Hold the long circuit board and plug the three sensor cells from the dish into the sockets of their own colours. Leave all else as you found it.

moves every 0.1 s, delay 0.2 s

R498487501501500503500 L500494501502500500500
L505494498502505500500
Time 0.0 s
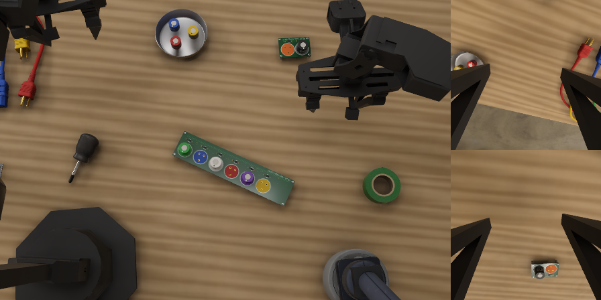C576 R545690317502600499401502490066 L442664335500600498400500491066

L513494492503513500500
L524494485503524500500
L535493477503533500500
L541493473503540500500
L544495470503543500500
L545497469503544499500
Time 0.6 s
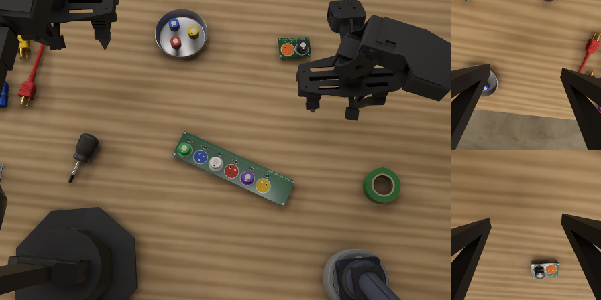C576 R545690317502600499401502490066 L448665331500600498401500511066

L545499469503544499500
L545502469503544499500
L545505469502544499500
L545510469502544499500
L545516470501544500500
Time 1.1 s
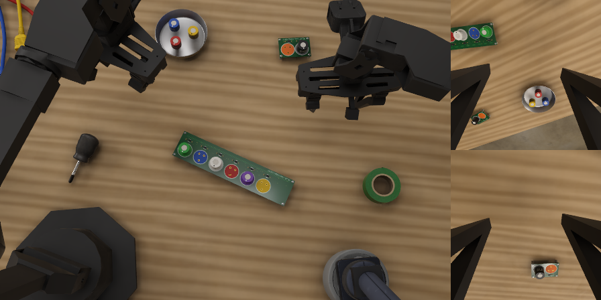C576 R545690317502600499401502490066 L465666320499600499426500567066

L545523470501544499500
L546530469501545499500
L545538469500544499500
L545544469500543499500
L542548471500540499500
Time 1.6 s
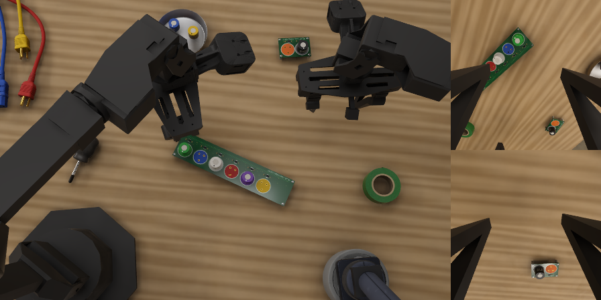C576 R545690317502600499401502490066 L484674308499600500479500598066

L538552474500537499500
L530549480500529499500
L521542486500519499500
L512529492500510499500
L506516496
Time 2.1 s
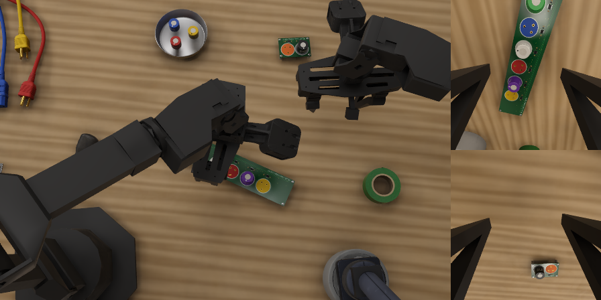C576 R545690317502600499401502490066 L499694297500600500534500594066

hold
hold
L502501499501502499500
L504508499502505499500
L507517499503509499500
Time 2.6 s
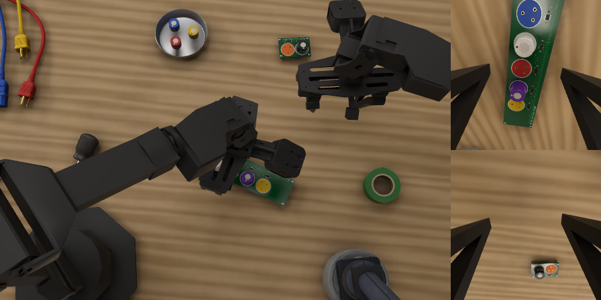C576 R545690317502600499401502490066 L502701296500600500541500591066

L507525499503509499500
L506528499503507499496
L504523499
L503515499
hold
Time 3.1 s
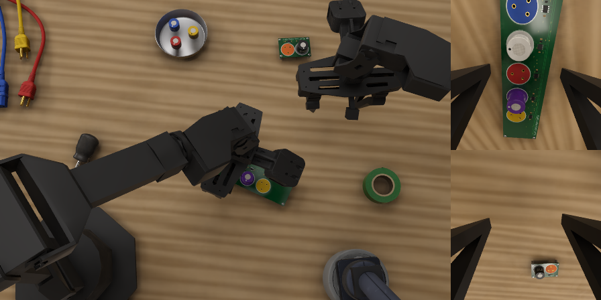C576 R545690317502600499401502490066 L504708296501600502548498588062

hold
hold
L501499499500501500480
hold
hold
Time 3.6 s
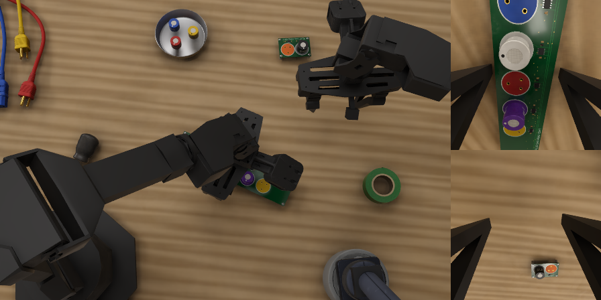C576 R545690317502600499401502490066 L504712296501600503549497587062

hold
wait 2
L502485502501499498490
L503473506502497497500
L502467509502492497500
L503469514503486496500
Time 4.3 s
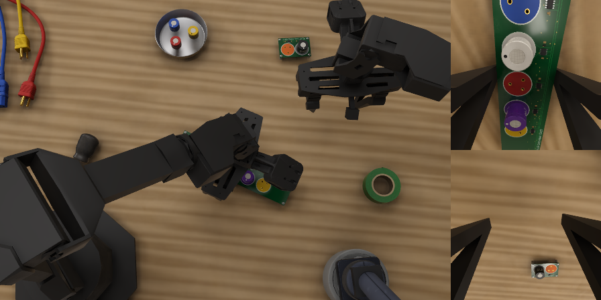C576 R545690317502600499401502490066 L504712295500600503549498587049

L501480516503483496500
L500489516503482497500
L499497514502482498500
L498503512502484498500
L499511510502489498500
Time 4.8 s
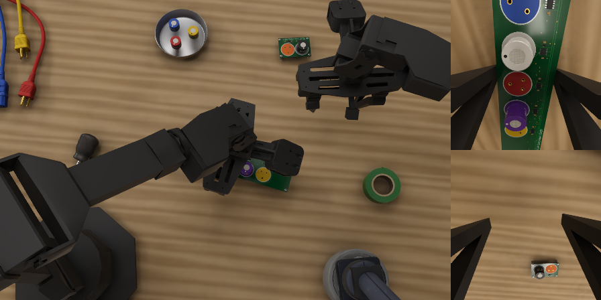C576 R545690317502600499401502490066 L502707298500600503534497594049

L500517507501493499500
L499516504
L500511503501498499517
L500505503501499499500
hold
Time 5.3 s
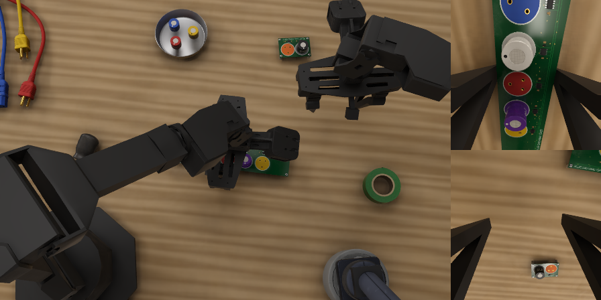C576 R545690317502600499401502490066 L501711300500600504520496598049

hold
hold
hold
R497485501 L498483503501500498500
R496484502501500504500 L496468505502499498500
R496483502 L490454507502496498500
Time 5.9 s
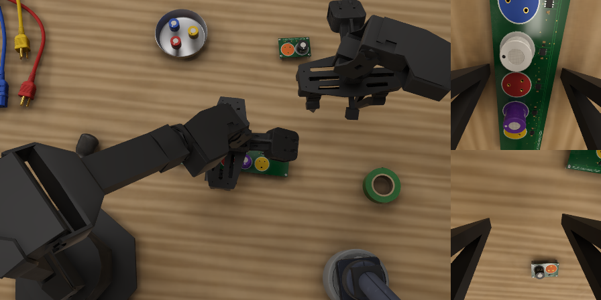C576 R545690317502600499401502490066 L501713300500600504520496598066

L484449510503491498497
L474454516503480501500
L466463522502468503495
L464473527501460506500
R496485501502499505500 L466480532499457507497
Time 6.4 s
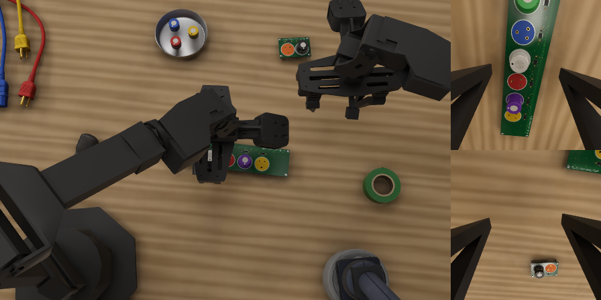C576 R544689317502600499401502490066 L494700302497600504507496600060

R494483497502492509500 L474484535498456506500
R491482492503483513500 L480487538497456506496
R488479486505475518500 L486489540496455505500
R485479482507469521500 L491490542495455505497
R482482478509465524500 L494490544494455504500
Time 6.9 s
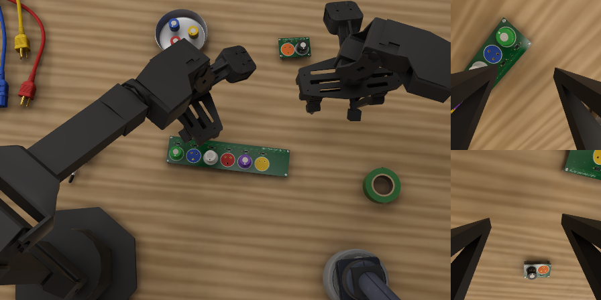C576 R543690317497600500402497479066 L481695313486599494449497586053

R481484477511462525500 L496490546494456503496
R480485478514462526500 L497490546493456502500
R480485479517463526500 L497490547493456501497
R480485479520464526500 L498490547493455500500
R481486478521466525500 L498489548493455498496
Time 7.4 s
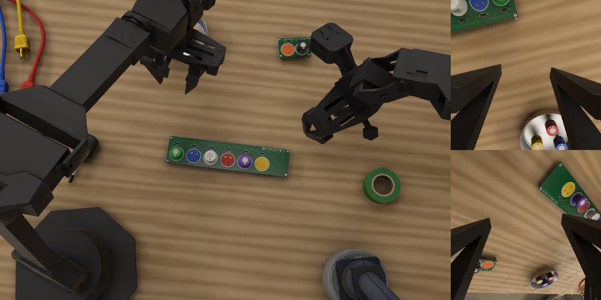C576 R538691310468595503429479433066 L478694329488596476408498539043

R481487478522469523500 L499489548493456497500
R482490478522472521500 L498489548493456496497
R483499479520476517500 L498489547494456495500
R484507480517480513500 L498490548494456494497
R485508484512486509500 L499493548496457493500
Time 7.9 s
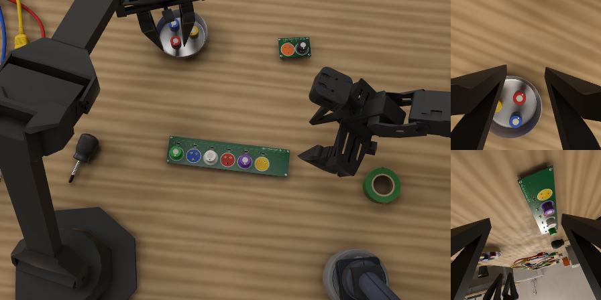C576 R532694302442581507473489404066 L477692347508592462403500477036

R486510488506492505500 L499499546496459492500
R489506492 L499507537497466493500
L499514526498475494500
L500510516
L501503509501493498500
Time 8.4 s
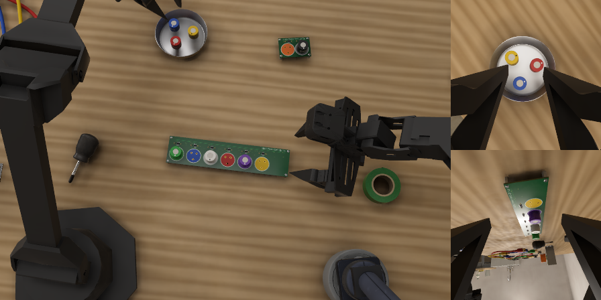C576 R528700297436576507488499401066 L476695362535587467430501428033

hold
hold
R488499497504496502500 L498502502504498500500
R484510496506494501500 L496511502506497501500
R483519495506494501500 L496523501
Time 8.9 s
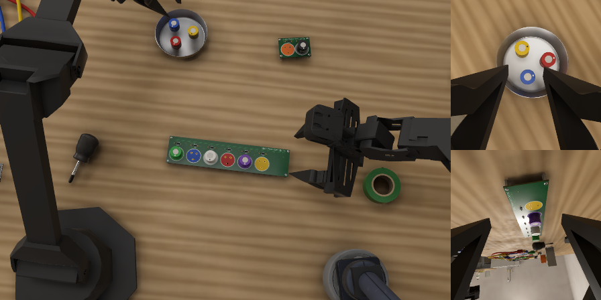C576 R528701297436576507489499401066 L476698365539587469437501423033

R485520495505496501496 L496526501504498501500
R490515496503498501500 L498519502
R494508497 L499512502501499499500
R495500498501500502500 L500505502501499499500
L500499502
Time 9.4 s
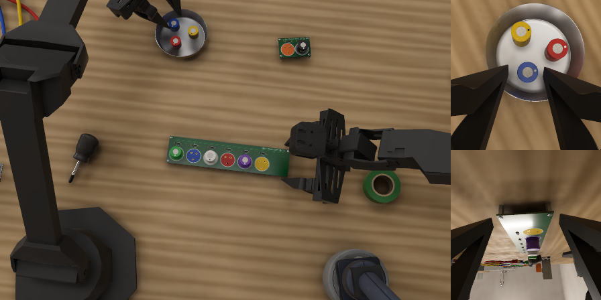C576 R525712296438578508494505400062 L475709364539588473439503421033

hold
R496492498500500502480 L499495502501500499480
hold
hold
hold
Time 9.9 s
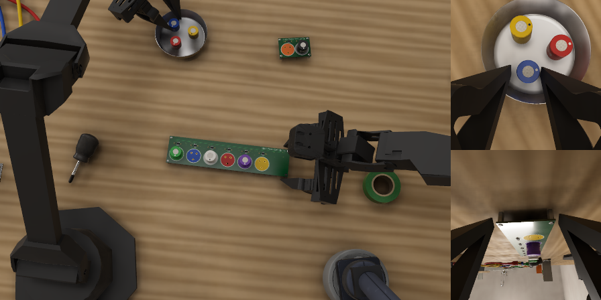C576 R525713296438578508494506400056 L475711364539588473439503421023

hold
hold
R496493499 L500477505503499499490
R496495500500500502490 L502460506505499499500
L503449501505499499500
L505442494505499499500
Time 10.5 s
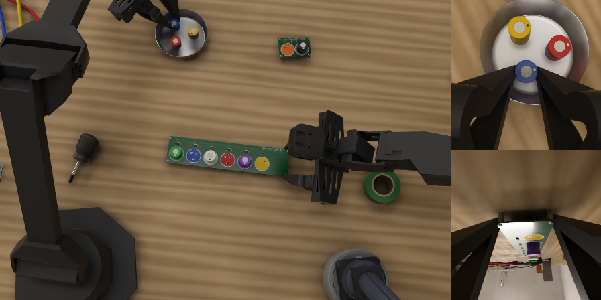C576 R525713296438578508493505400049 L475711364539588472439501421019

R497495500501500501500 L507451477505497498500
L510466458504496498500
L512479444504494498500
L513486437503493499500
L513490434503493499500
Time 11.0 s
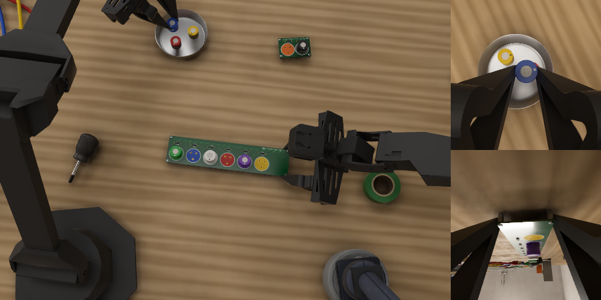C576 R525713296438578509493506400049 L476699355540588474442503419019

L512492433503493498500
L512493433503493498500
R497495500 L512494434503492498500
L512495434503492498500
L512496435503493498500
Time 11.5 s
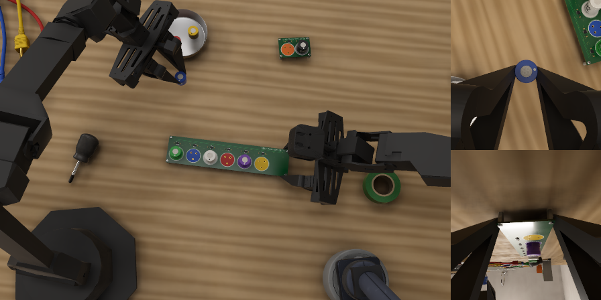C576 R525713296438578509493506400049 L480698329543588479450504413019

L512501438502493498500
L511507445502494499500
L509515460
L506520476
L504516489501499499500
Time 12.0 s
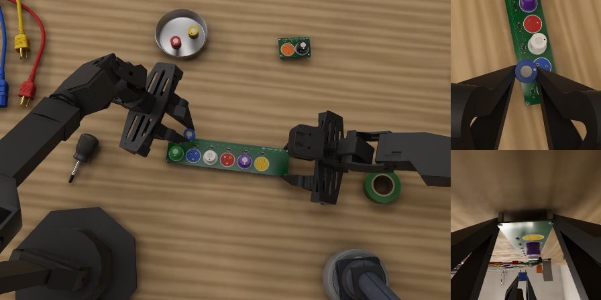C576 R525713296438578509493506400049 L484700304545588484458505409019

hold
hold
hold
L502501501500501499500
L502502503
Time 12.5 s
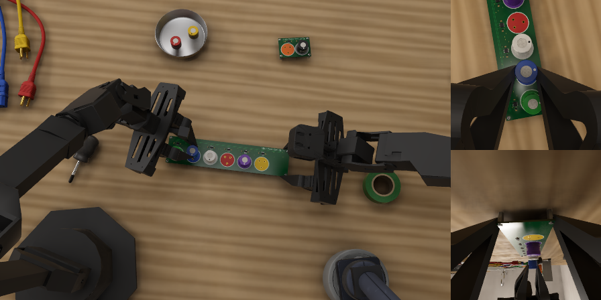C576 R525713296438578509493506400049 L485706300546588485460506409019

L501505502499502499500
L500505501
L500503502
hold
L500500502
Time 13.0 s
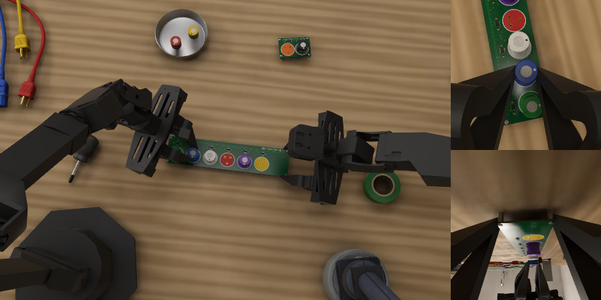C576 R525713296438578509493506400049 L485708300545587483457504410019

hold
hold
L501498502
L501497502501500500500
hold
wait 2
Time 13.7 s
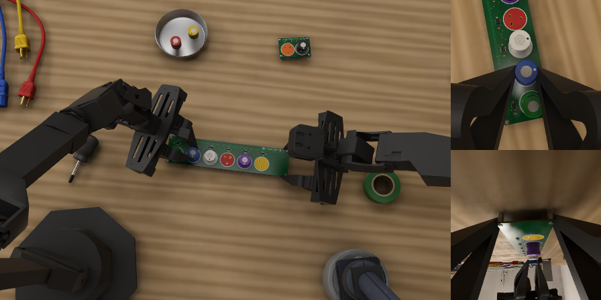C576 R525713296438578509493506400049 L485708300545587483458504410019

L500501502501501500500
L499504501500501501500
L496508500500501503500
L494511500500501504500
L490513499501503506500
L487514499501504507500
L487512498
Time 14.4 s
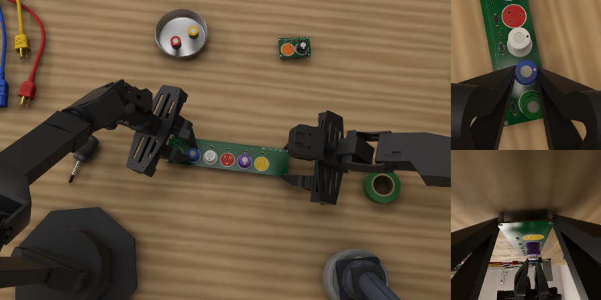C576 R525713296438578509493506400049 L485709300545588482457504410019

hold
hold
L496501501501500501500
L503493504501499499500
L505492504501499498500
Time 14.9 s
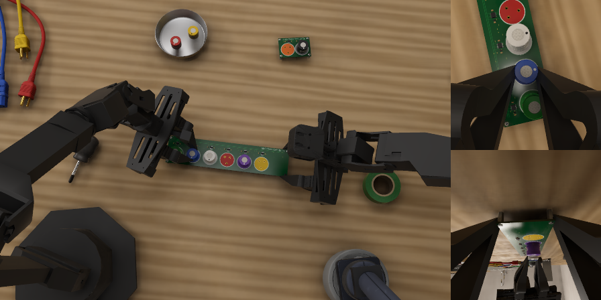C576 R525713296438578509493506400049 L485710300542589483455504411019

L505491504
L505492504502499498500
L505492505
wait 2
L504494503
L503496501503500499510
L502496500503500499508
hold
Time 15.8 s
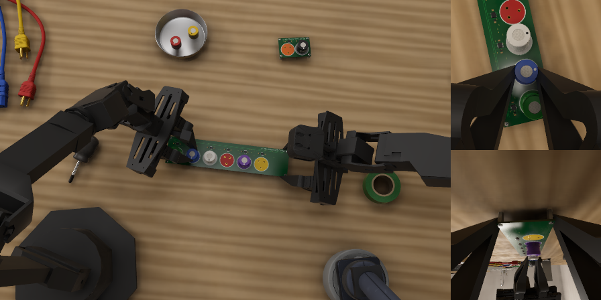C576 R525713296438578509493506400049 L485710300543589483456504410019

L502496500
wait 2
L502485502
L500474504502499499500
L500463507
L499458515
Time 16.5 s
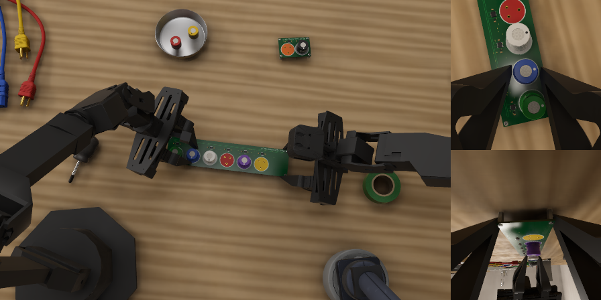C576 R525713296438578509493506400049 L485710299542589484456504410027

L496464530
L493472546502499499503
L491480561501498499500
L489485569
L489487573501498499500
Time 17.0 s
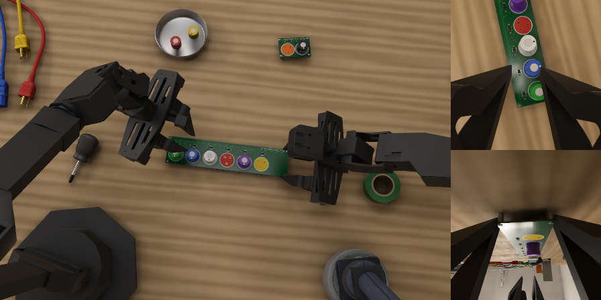C576 R525713296438578509493506400049 L483699305543589484456505410028

L490487574501498499500
L490487574501497499500
L491487574501497499500
L490491572501497499500
L490497568
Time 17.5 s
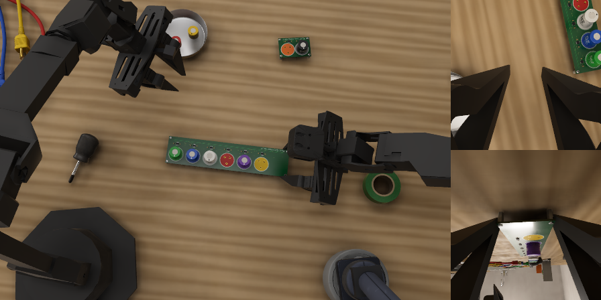C576 R525713296438578509493506400049 L479695331543589483459503409030

L493506553502498499500
L496511537503498498500
L499509522
hold
L501496509503500499500
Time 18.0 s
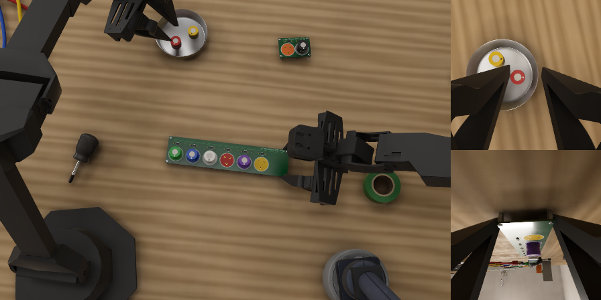C576 R525713296438578509493506400049 L476698353544588484461502408030

hold
L501494506
L502504503502501500500
L503516500502502500500
L503524498
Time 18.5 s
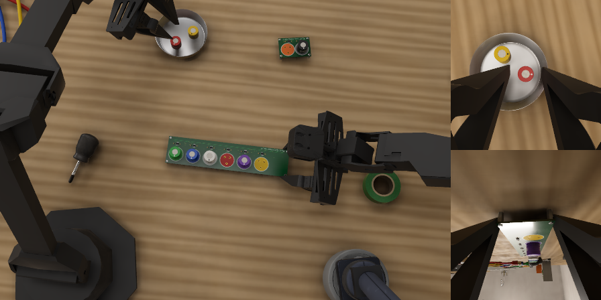C576 R525713296438578509493506400049 L476700355545588484462503408030

L504526497
L504518499
L504510500
hold
hold
